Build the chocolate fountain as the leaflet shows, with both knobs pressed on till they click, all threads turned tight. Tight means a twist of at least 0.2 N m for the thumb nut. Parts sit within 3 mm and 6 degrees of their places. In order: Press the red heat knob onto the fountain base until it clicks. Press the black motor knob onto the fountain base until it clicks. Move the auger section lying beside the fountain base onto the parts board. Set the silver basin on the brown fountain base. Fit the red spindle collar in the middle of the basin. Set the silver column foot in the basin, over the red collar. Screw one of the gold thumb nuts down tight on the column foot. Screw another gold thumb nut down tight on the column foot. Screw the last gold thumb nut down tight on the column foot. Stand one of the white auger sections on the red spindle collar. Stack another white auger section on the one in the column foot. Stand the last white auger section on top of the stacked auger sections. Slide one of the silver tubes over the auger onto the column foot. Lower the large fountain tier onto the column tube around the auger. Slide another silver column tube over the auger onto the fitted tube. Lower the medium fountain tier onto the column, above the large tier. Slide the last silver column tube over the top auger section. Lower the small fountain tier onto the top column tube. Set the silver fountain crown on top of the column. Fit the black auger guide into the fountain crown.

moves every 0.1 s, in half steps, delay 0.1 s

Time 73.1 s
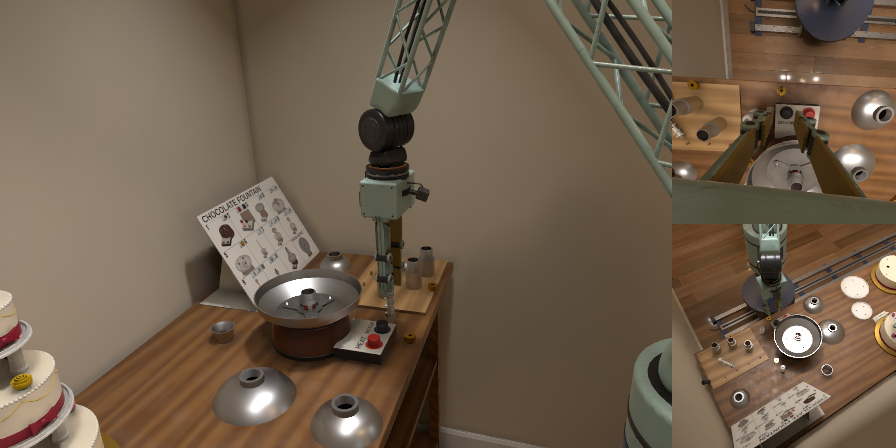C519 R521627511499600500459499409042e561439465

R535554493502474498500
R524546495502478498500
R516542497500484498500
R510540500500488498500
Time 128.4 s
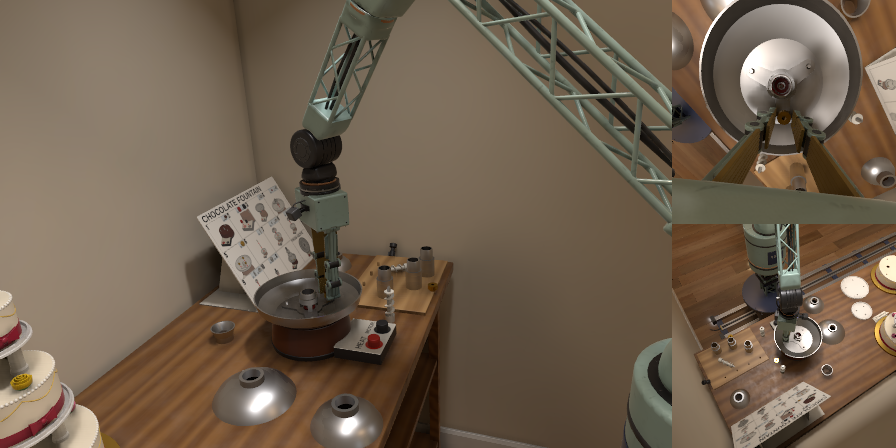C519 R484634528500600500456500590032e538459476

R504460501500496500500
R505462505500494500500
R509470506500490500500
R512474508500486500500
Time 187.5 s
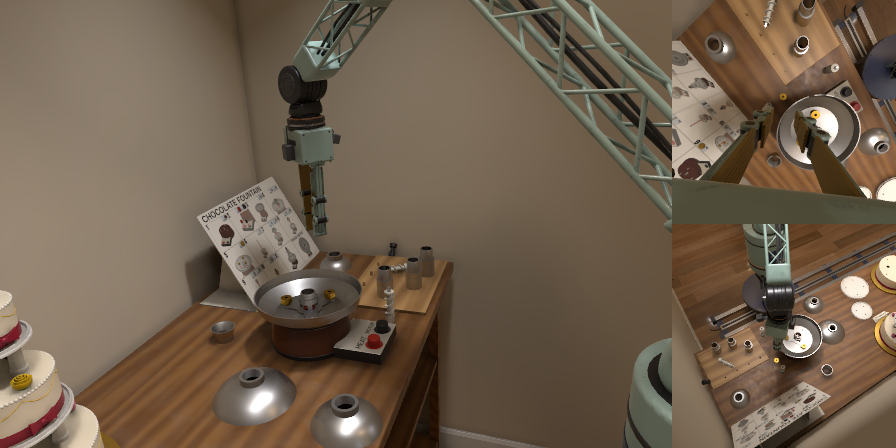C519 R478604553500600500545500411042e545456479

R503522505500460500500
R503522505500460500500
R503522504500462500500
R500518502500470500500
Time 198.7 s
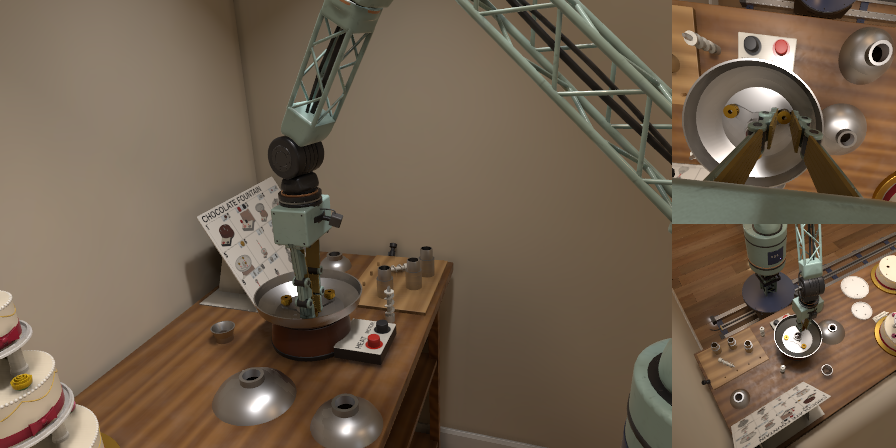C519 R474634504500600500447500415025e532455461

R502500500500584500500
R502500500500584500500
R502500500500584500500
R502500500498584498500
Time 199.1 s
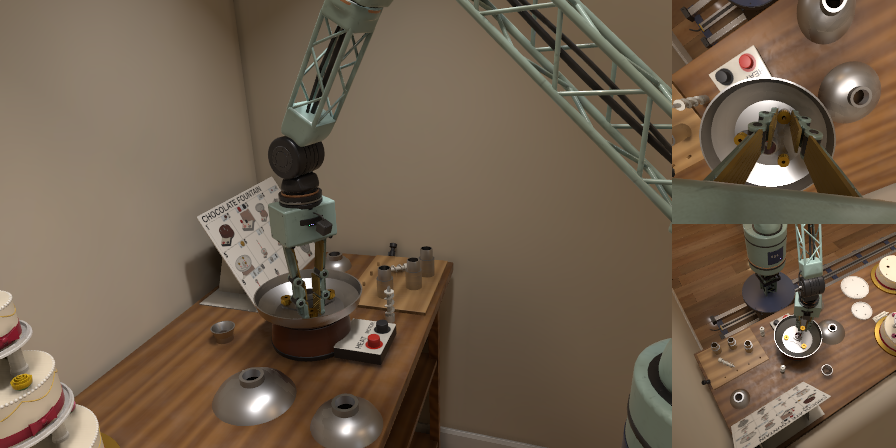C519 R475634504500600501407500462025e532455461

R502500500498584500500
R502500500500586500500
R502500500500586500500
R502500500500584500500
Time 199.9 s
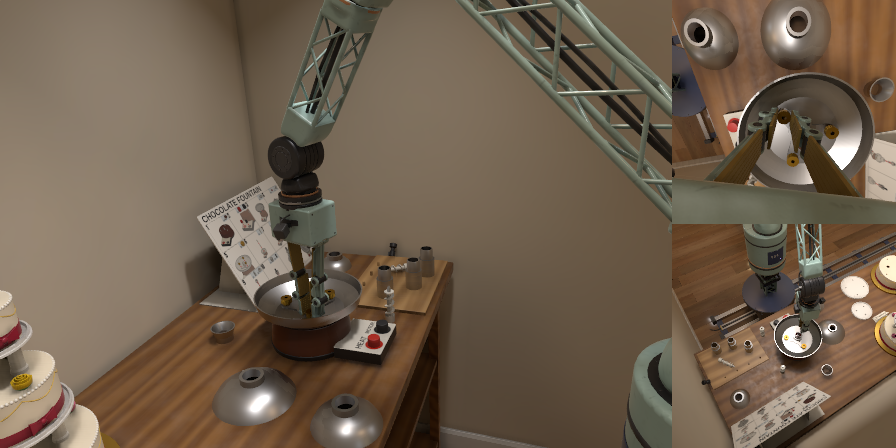C519 R475634504500600500435500576025e532455462

R500500500500584500500
R500500500500584500500
R500500498500584500500
R500500498500584500500
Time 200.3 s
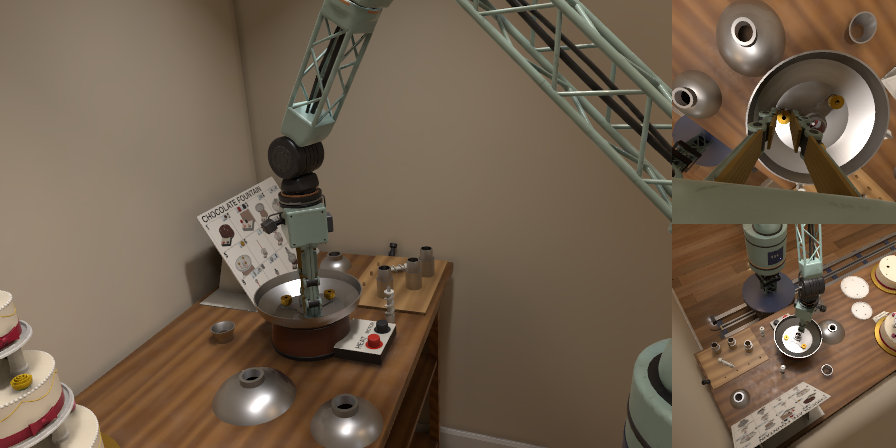C519 R475634504500600500491500600025e532455461

R500500500500584500500
R500500500498564500500
R500500500500530500500
hold
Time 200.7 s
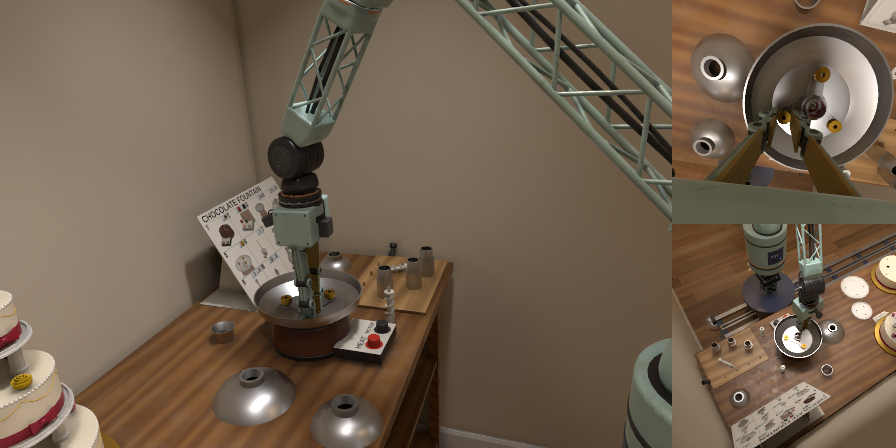C519 R475634504500600500534500594025e532455461

hold
R500500500500500500510
R500500500500502500506
hold
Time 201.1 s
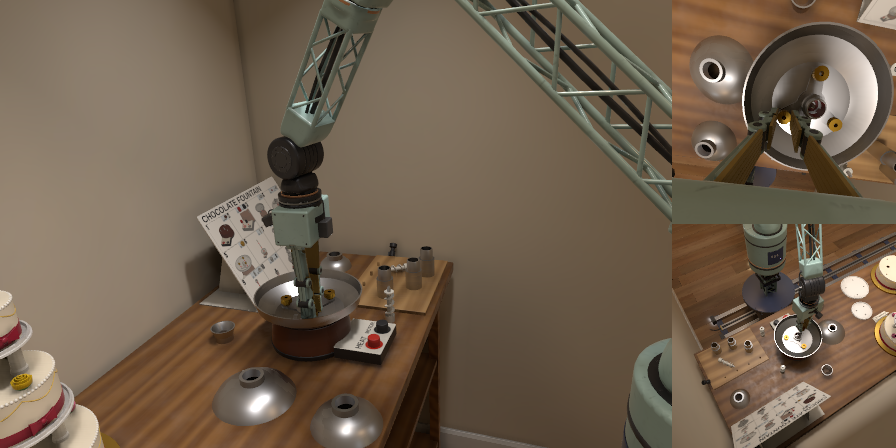C519 R475634504500600500535500594028e532455461

hold
hold
R500500500500478500500
R500500500500446500500
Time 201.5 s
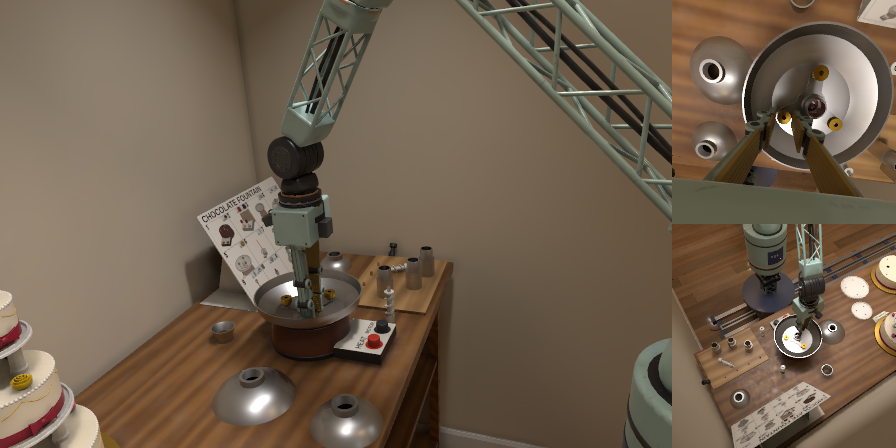C519 R475634504500600500534500594031e532455461

R500500500500424500500
R500500500500418500500
R500500500500418500500
R500500500500418500500
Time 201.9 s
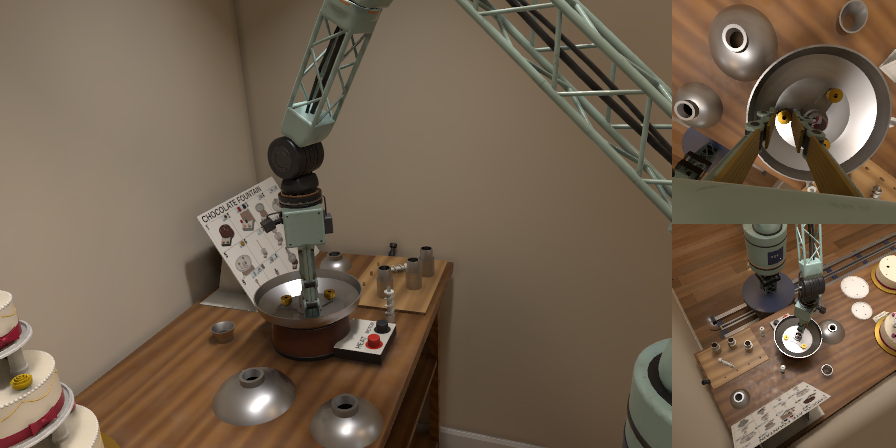C519 R475634504500600500473500596031e532455461

R500500500500418500500
R500500500500418500500
R500500500500418500500
R500500500500418500500
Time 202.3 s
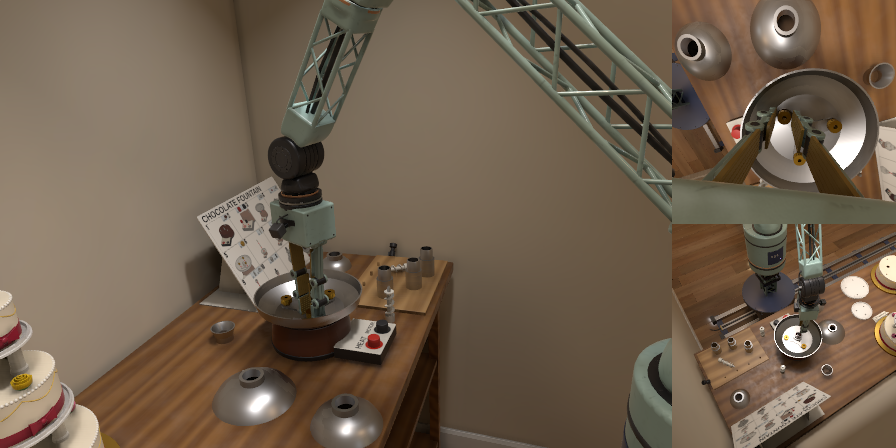C519 R475634504500600500423500564031e532455461

R500500500500418500500
R500500500500418500500
R500500500500418500500
R500500500500418500500
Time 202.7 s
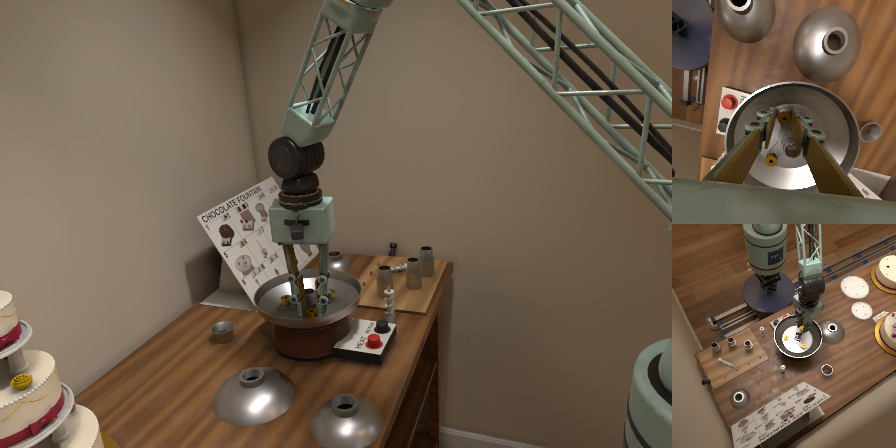C519 R475634504500600500401500516031e532455462

R500500500500418500500
R500500500500418500500
R500500500500418500500
R500500500500418500500
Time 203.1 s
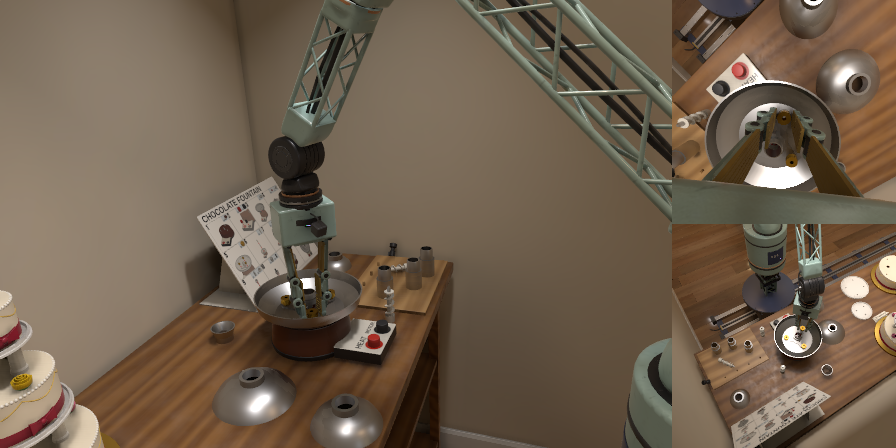C519 R475634504500600500413500450031e532455462

R500500500502418500500
R500500500502418500500
R500500500500418500500
R500500502500418500500
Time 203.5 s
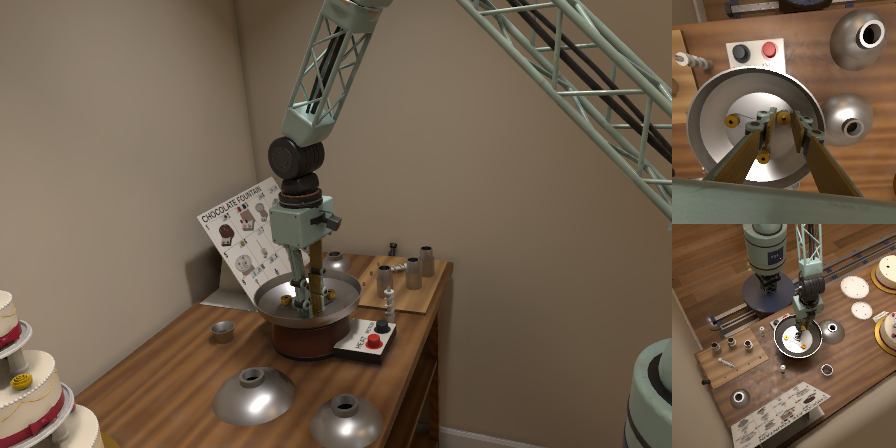C519 R475634504500600500457500410031e532455461

R500500500500418500500
R500498500500418500500
R498498500500418500500
R500500500500418500500
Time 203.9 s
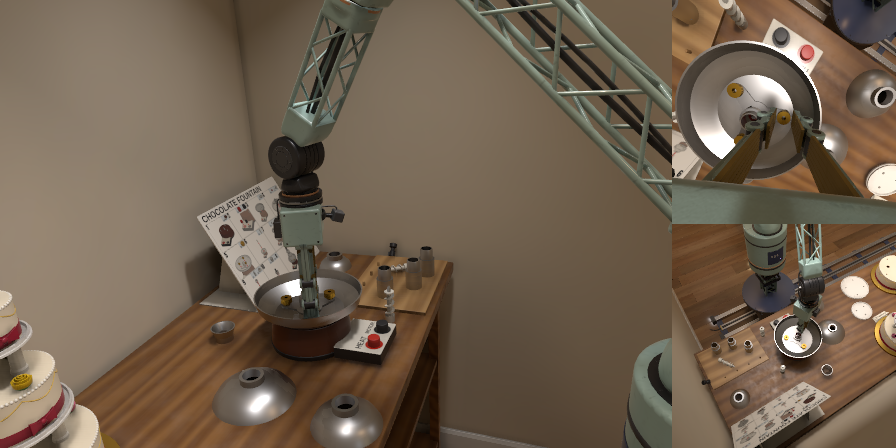C519 R475634504500600500516500401031e532455462

R500502500500418500500
R500500500500418500500
R500500500500418500500
R500500500502418500500
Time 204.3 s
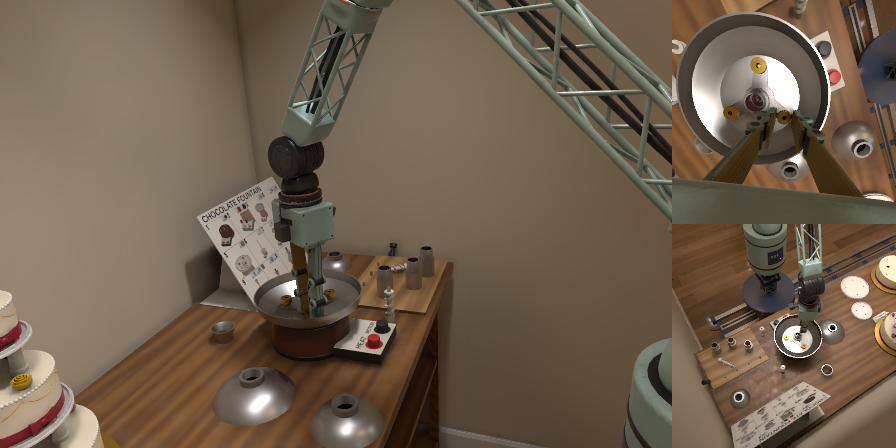C519 R475634504500600500564500423031e532455462

R500500500502418500500
R500500500500418500500
R500500500500418500500
R500500500500418500500
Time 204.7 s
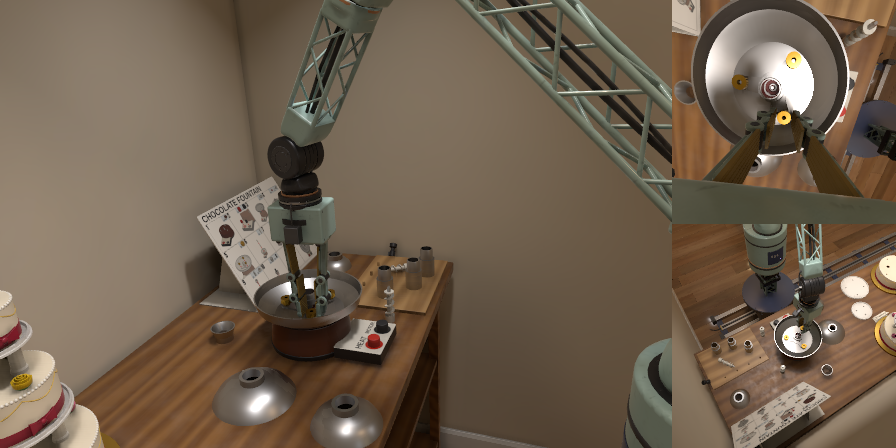C519 R475634504500600500596500473031e532455461

R500498500500418500500
R500500500500418500500
R500500500500418500500
R500500500500420500500
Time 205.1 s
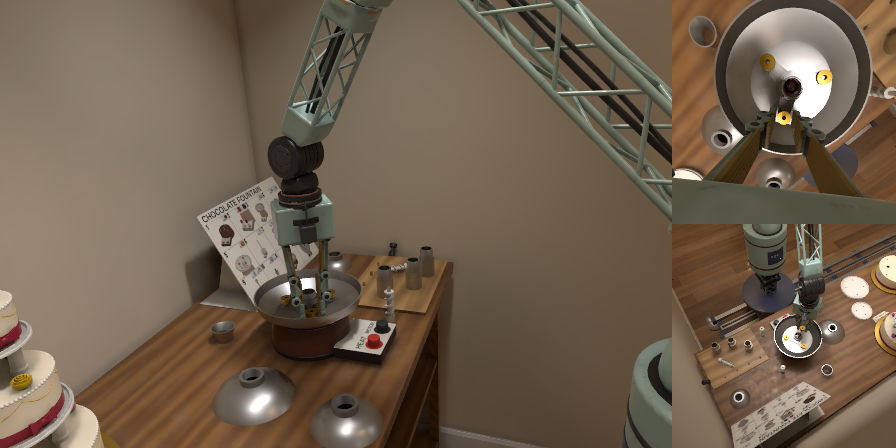C519 R475634504500600500592500540031e532455461

R500500500500446500500
R500500500500478500500
hold
R500500500500500500483
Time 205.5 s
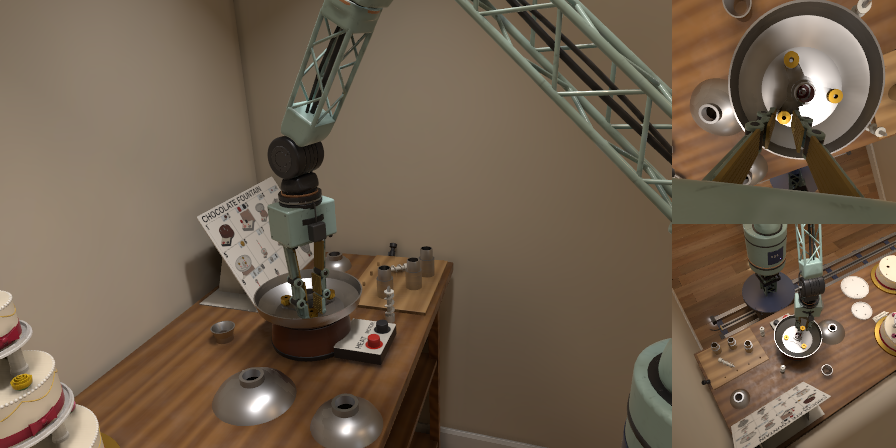C519 R475634504500600500579500561031e532455461

hold
hold
hold
R500500500500504500500
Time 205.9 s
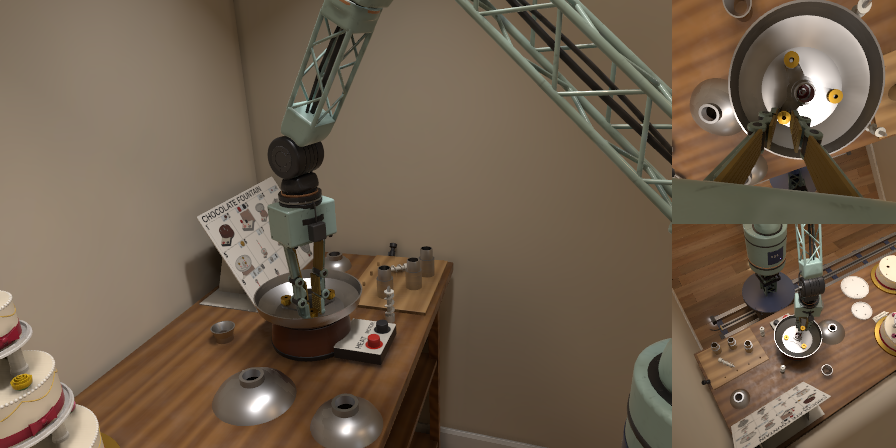C519 R475634504500600500579500561025e532455462

R500500500500528500500
R500500500500560500500
R500500500500578500500
R500500500500582500500
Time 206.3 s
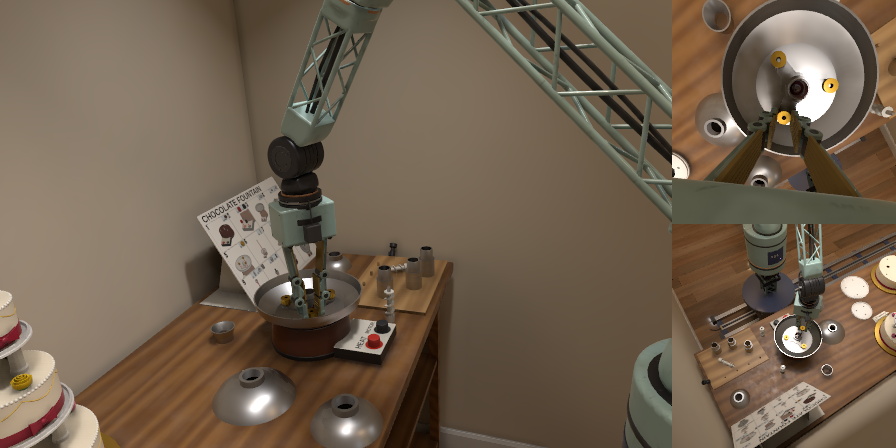C519 R475634504500600500593500536025e532455461

R500500500500582500500
R500500500500582500500
R500500500500582500500
R500500500500580500500
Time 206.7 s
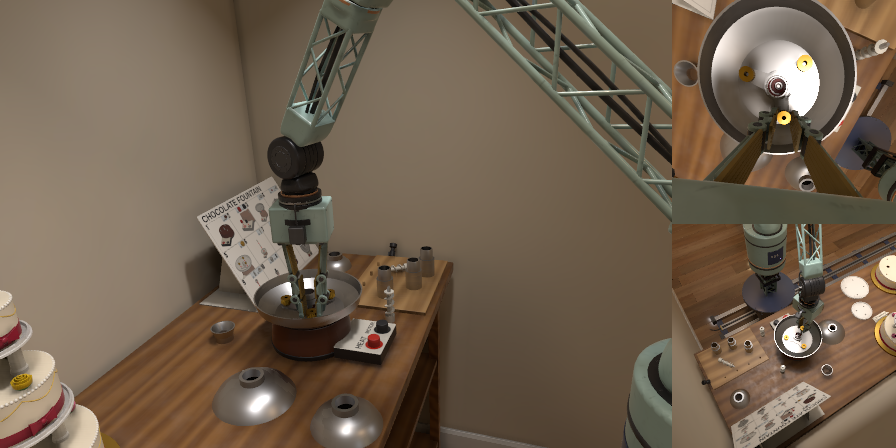C519 R475634504500600500597500477025e532455461

R500500500500566500500
R500500500500544500500
R500500500500532500500
R500500500500528500500
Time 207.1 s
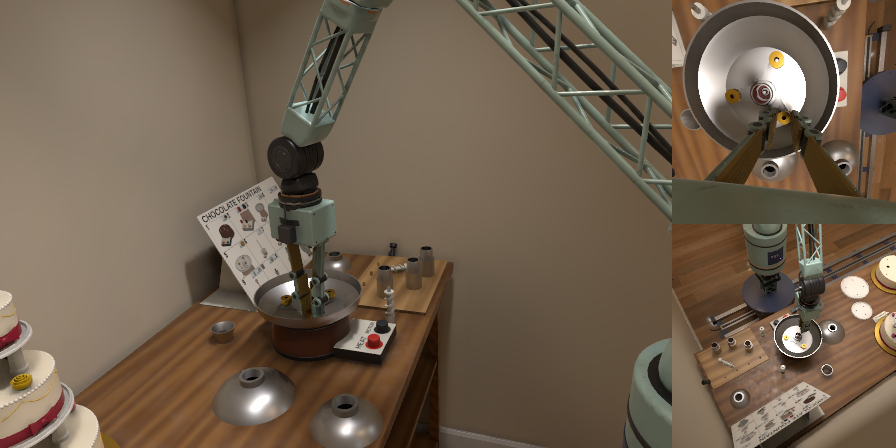C519 R475634504500600500579500439025e532455461

R500500500500528500500
R500500500500526500500
R500500500500526500500
R500500500500528500500
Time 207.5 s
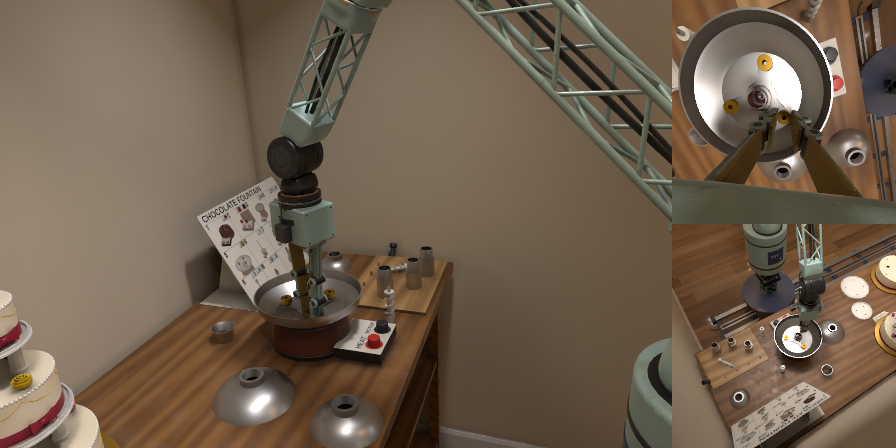C519 R475634504500600500563500422025e532455461

R500500500500544500500
R500500500500566500500
R500500500500578500500
R500500500500582500500
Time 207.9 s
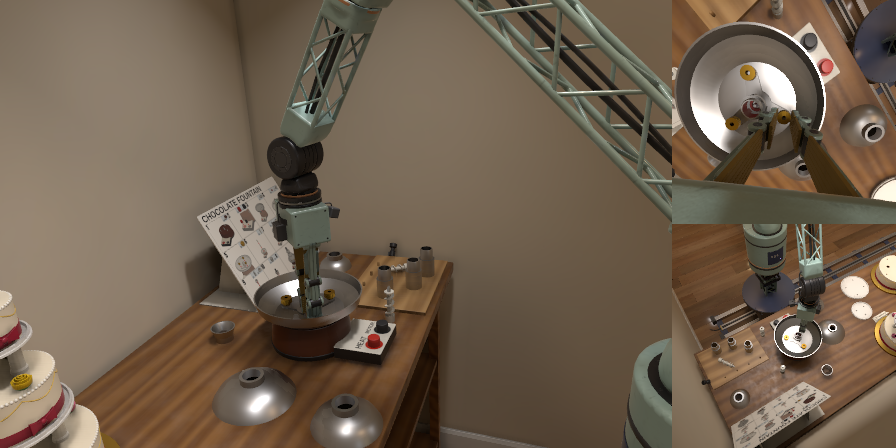C519 R475634504500600500531500405025e532455461

R500500500500582500500
R500500500500582500500
R502500500500582500500
R502500500500582502500
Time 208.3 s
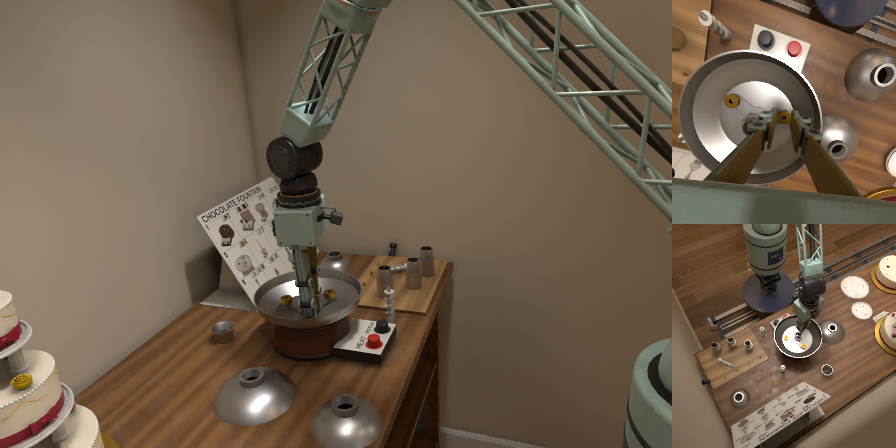C519 R475634504500600500465500406025e532455462

R500500500500568500500
R500500500500546500500
R500500500498532500500
R502500500500528500500
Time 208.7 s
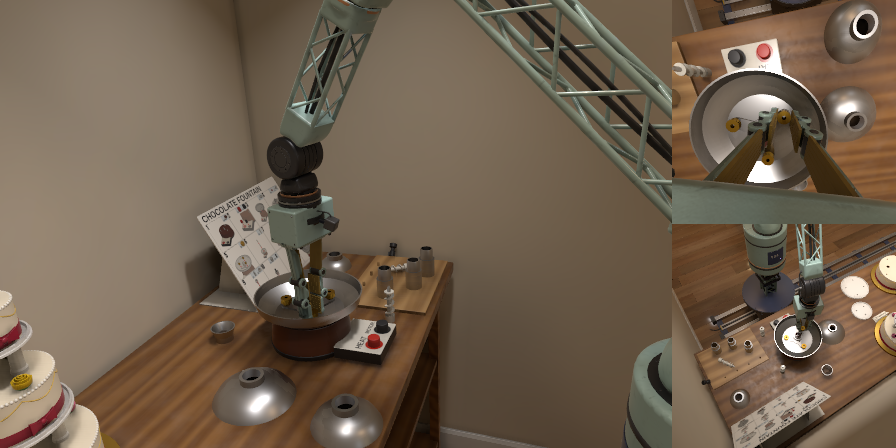C519 R475634504500600500434500425025e532455461

R500500500500528500500
R500500500500528500500
R500500500500528500500
R500500500500526500500
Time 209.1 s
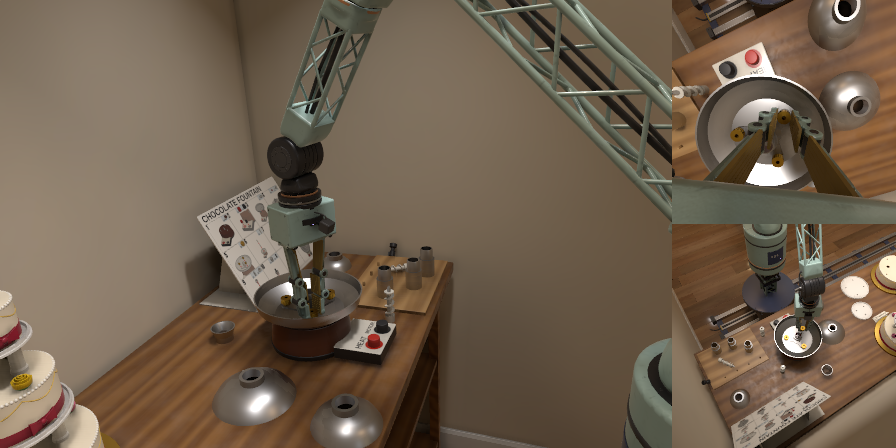C519 R475634504500600500418500442025e532455462

R500500500500540500500
R500500500500562500500
R500500500500578500500
R500500500500582500500
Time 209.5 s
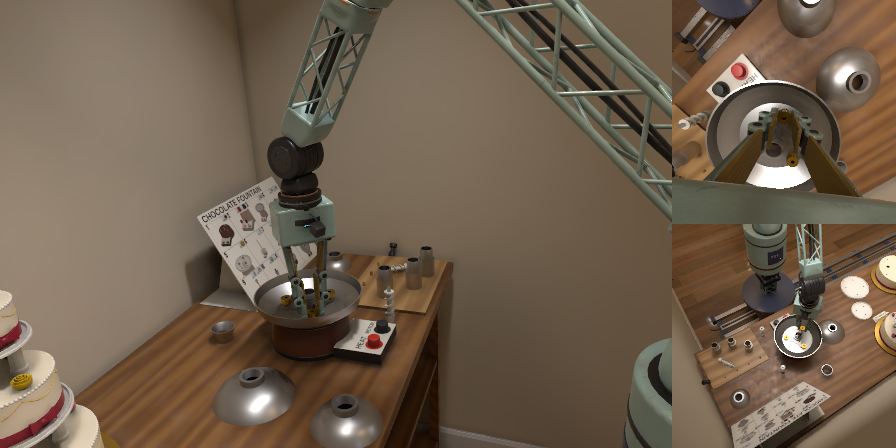C519 R475634504500600500404500473025e532455462

R500500500500582500500
R500500500500582500500
R500500500500582500500
R500500500500582502500
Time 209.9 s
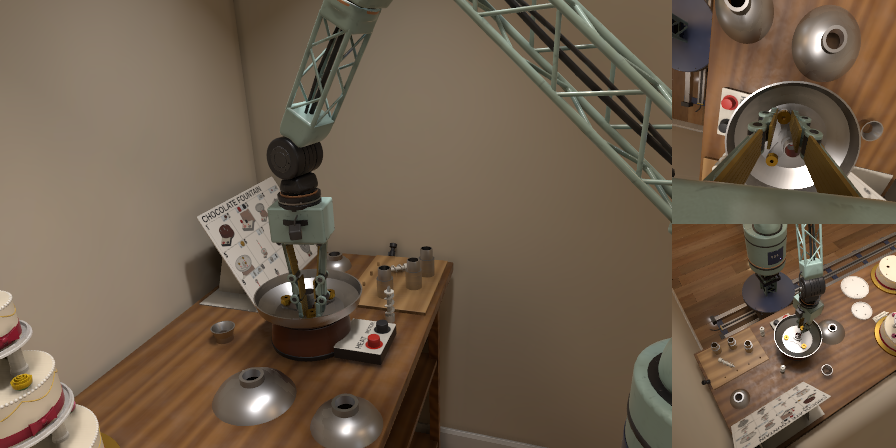C519 R475634504500600500408500539025e531455462

R500500500500582502500
R500500500500582500500
R500500500500582500500
R500500500500582500500
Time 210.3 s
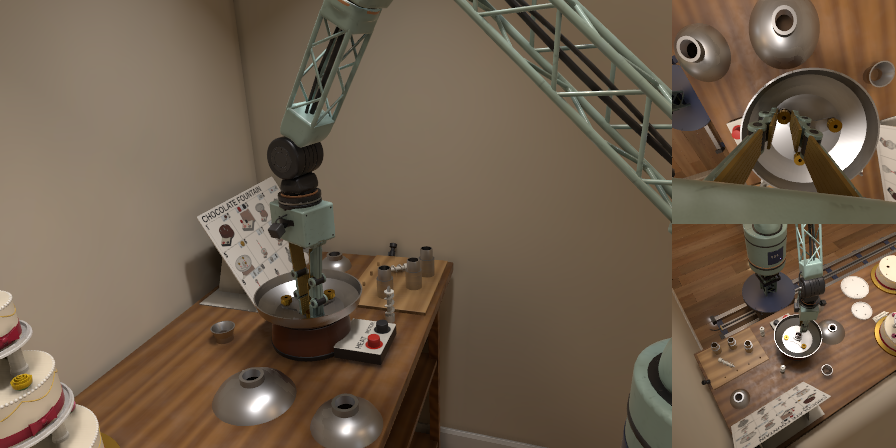C519 R475634504500600500440500580025e532455462

R500500500500582502500
R500500500500578500500
R500500500500558500500
R500500500500538500500
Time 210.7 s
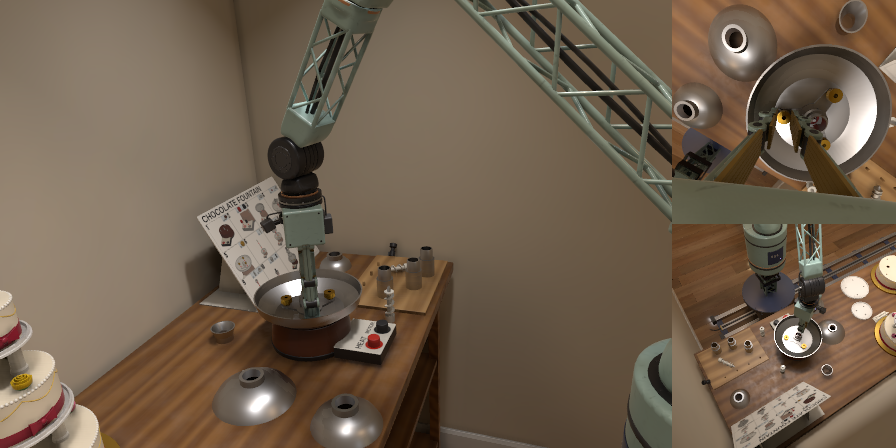C519 R475634504500600500497500600025e532455462

R500500500500528500500
R500500500500528500500
R500500500500528500500
R500500500500528500500
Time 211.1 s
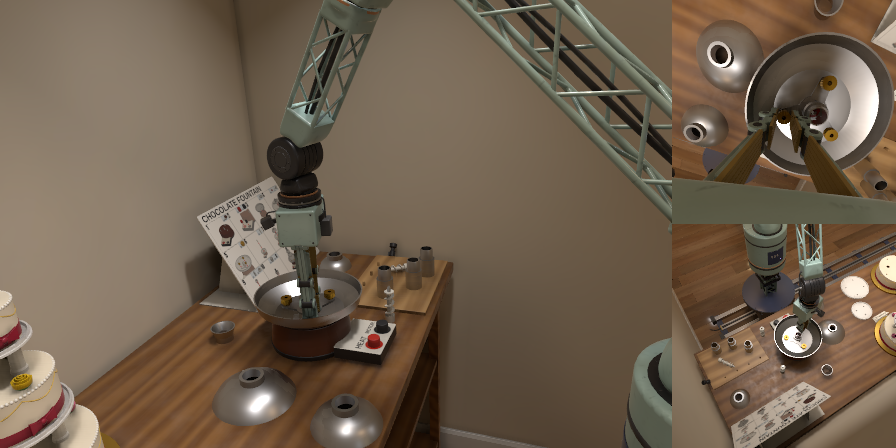C519 R475634504500600500516500599025e531455462

R500500500500528500500
R500500500500524500500
R500500500500514500500
hold
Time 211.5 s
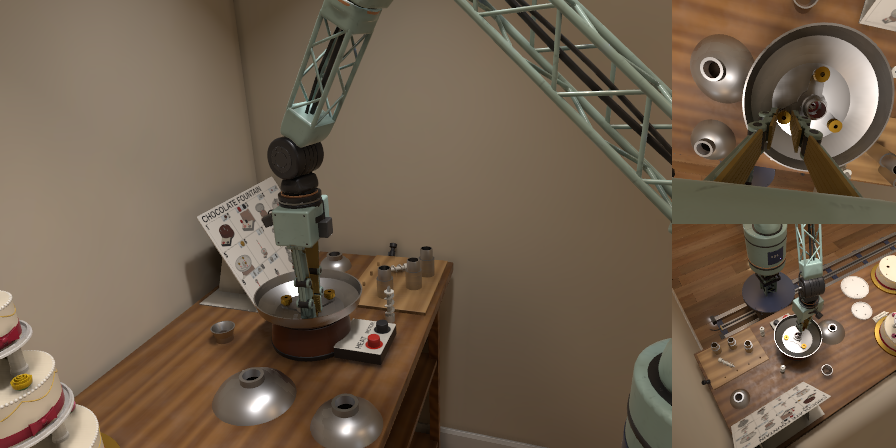C519 R475634504500600500534500594025e531455462

hold
R500500500500500500510
R500500500500500500506
hold
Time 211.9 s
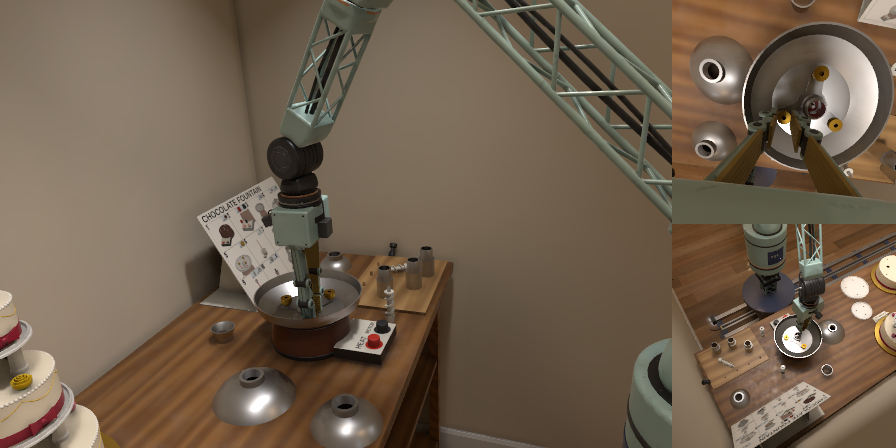C519 R475634504500600500535500594029e532455462

hold
R500500500500492500500
R500500500500464500500
R500500500500434500500
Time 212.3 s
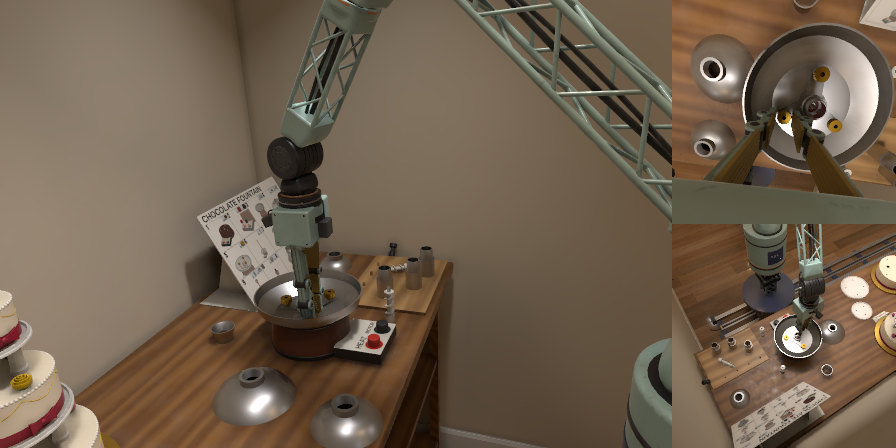C519 R475634504500600500524500597031e532455462

R500500500500420500500
R500500500500418500500
R500500500500418500500
R500500500500418500500
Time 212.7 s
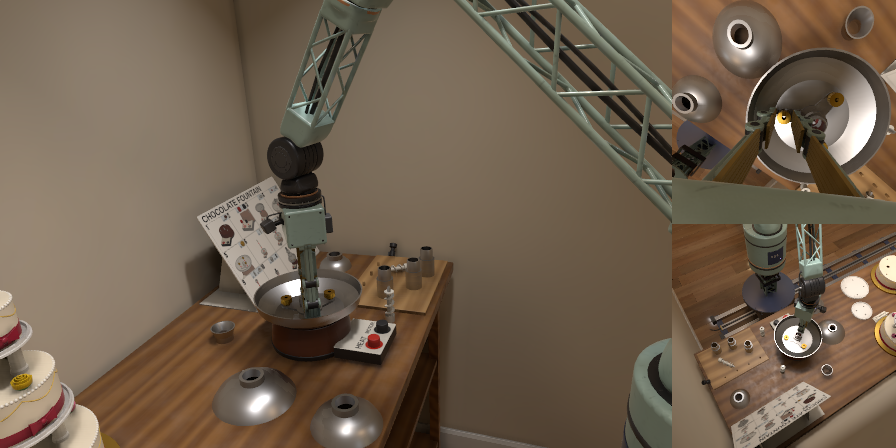C519 R475634504500600500473500596031e531455462

R500500500500416500500
R500500500500418500500
R500500500500418500500
R500500500500418500500
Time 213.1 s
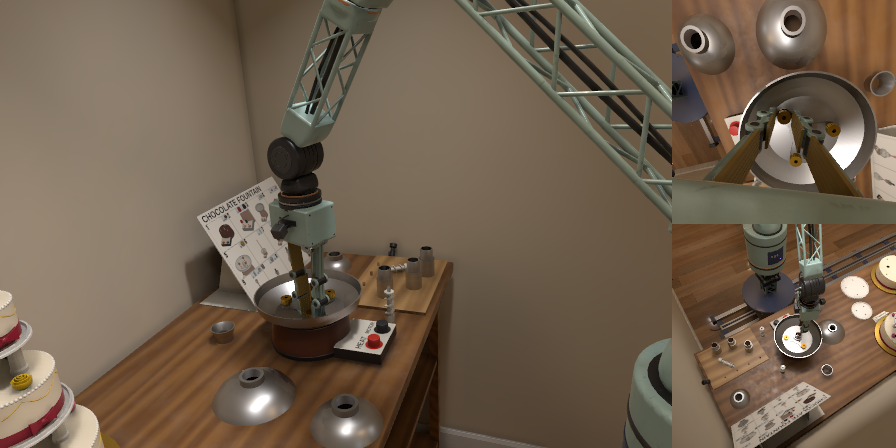C519 R475634504500600500423500564031e532455462

R500500500500418500500
R500500500500418500500
R500500500500418500500
R500500500500418500500
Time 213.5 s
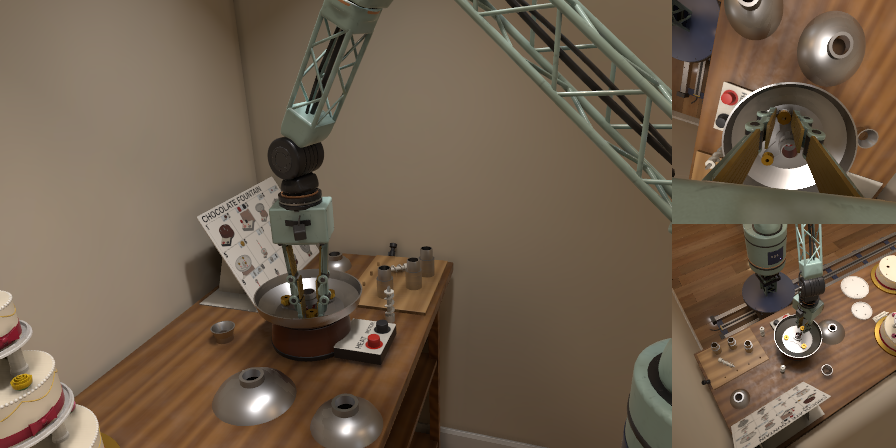C519 R475634504500600500400500508031e532455462

R500500500500418500500
R500500500500418500500
R500500500500418500500
R500500500500418500500
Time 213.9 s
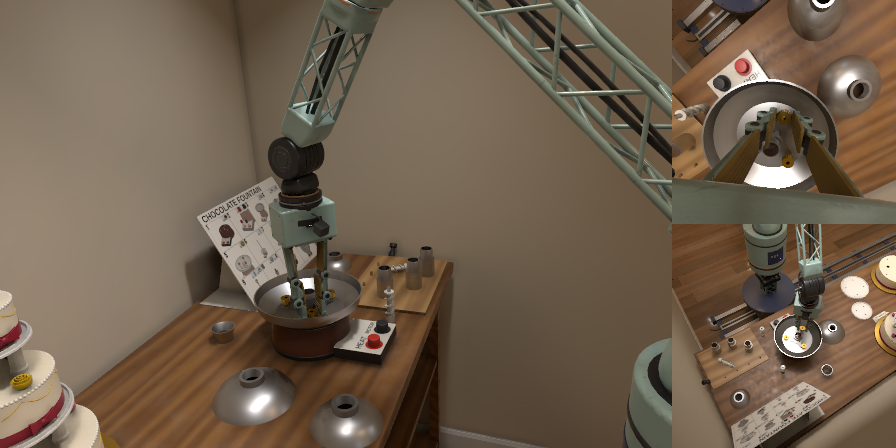C519 R475634504500600500417500444031e532455462

R500500502500418500500
R500500502500418500500
R500500500500418500500
R500500498500418500500
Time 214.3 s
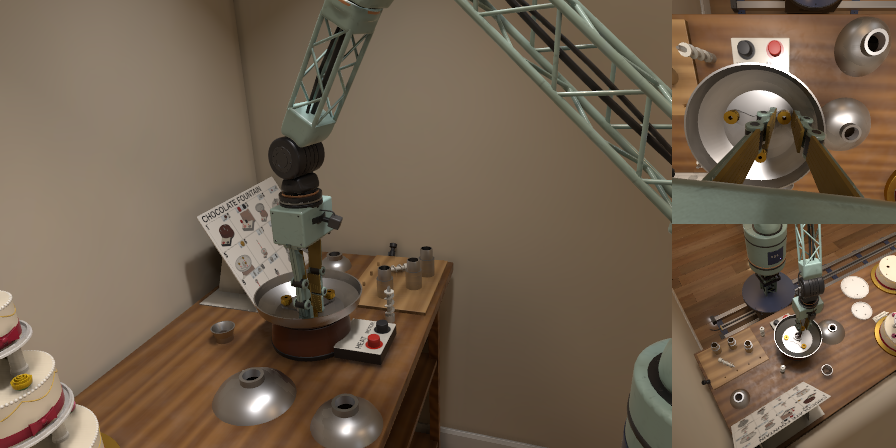C519 R475634504500600500457500409031e532455462

R500500500502418500500
R500500500502418500500
R500500500500418500500
R500500500500418500500
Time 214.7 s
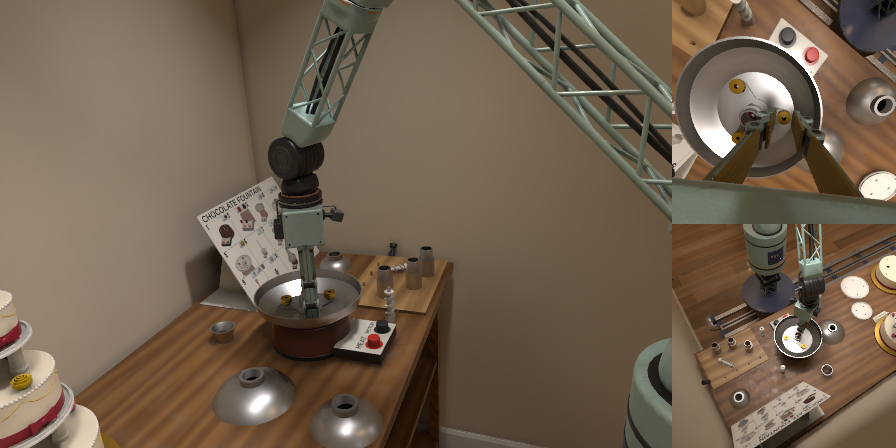C519 R475634504500600500517500401031e532455462

R500500500500420500500
R500500500500418500500
R500500500500418500500
R500500500500418500500
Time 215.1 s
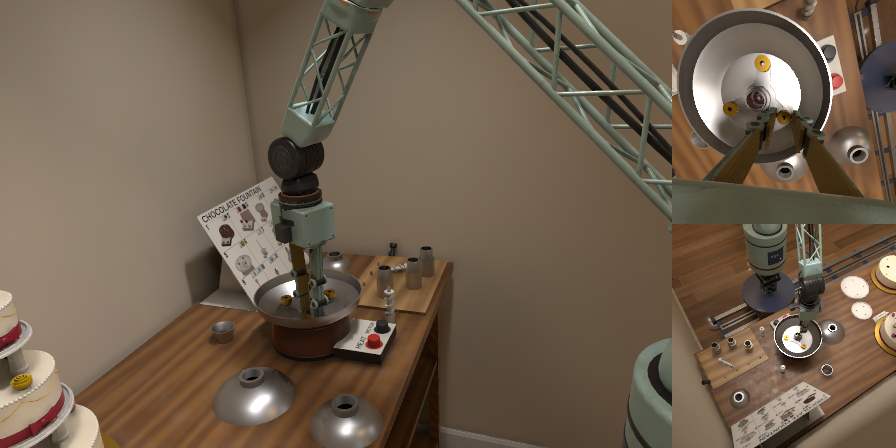C519 R475634504500600500575500434031e532455462

R500500500500418500500
R500500500500418500500
R500500500500418500500
R500500500500418500500
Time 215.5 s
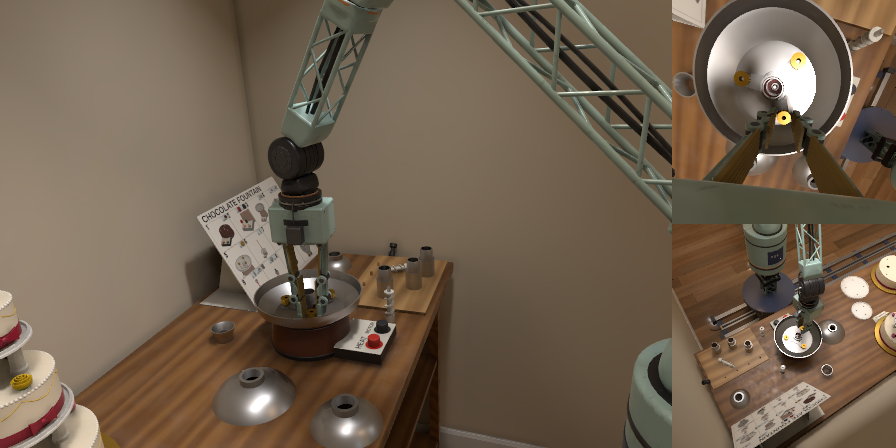C519 R475634504500600500598500481031e532455462

R500500500500418500500
R500500500500418500500
R500500500500418500500
R500500500500432500500
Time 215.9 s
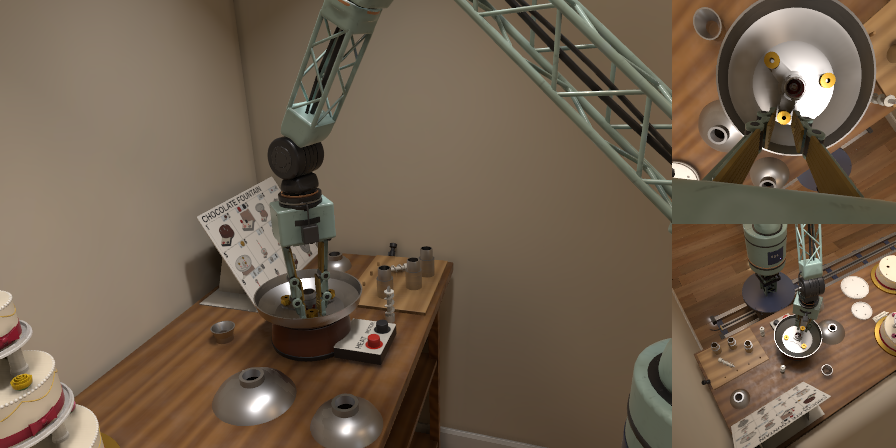C519 R475634504500600500588500547031e532455462

R500500500500462500500
hold
hold
R500500500500502500482
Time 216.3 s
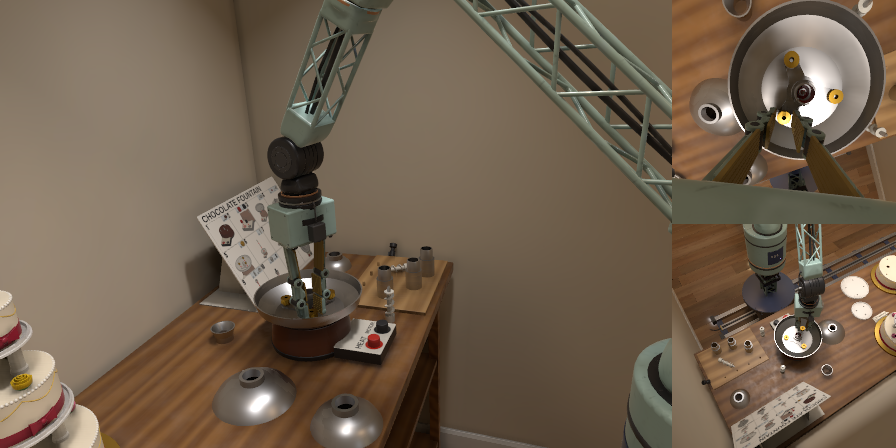C519 R475634504500600500579500561031e532455462

hold
hold
hold
hold
hold
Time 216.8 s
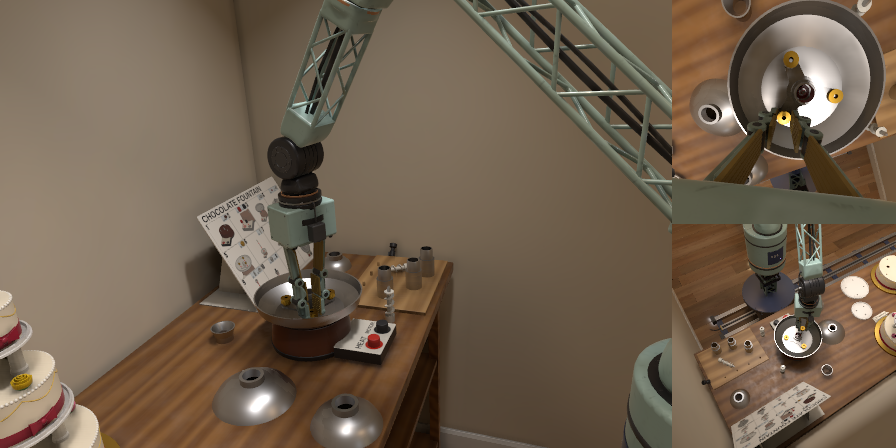C519 R475634504500600500580500561026e532455462

R500500500500512500500
R500500500500542500500
R500500500500570500500
R500500500500582500500
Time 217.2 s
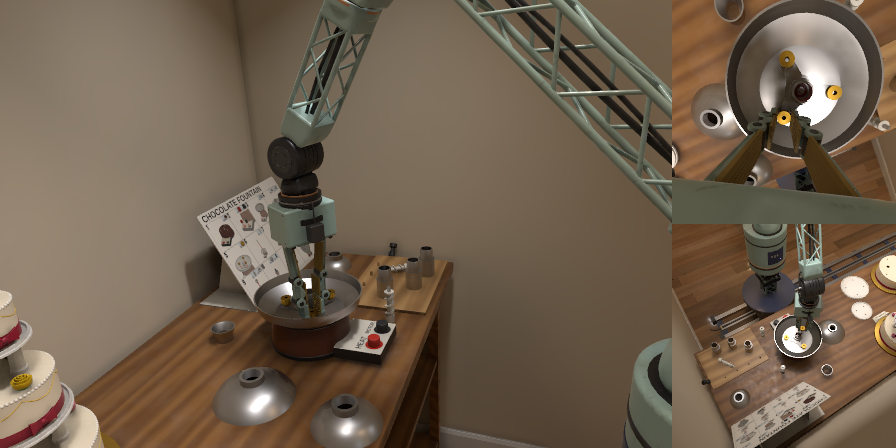C519 R475634504500600500590500543025e532455462

R500500500500582500500
R500500500500582500500
R500500500500582500500
R500500500500582500500
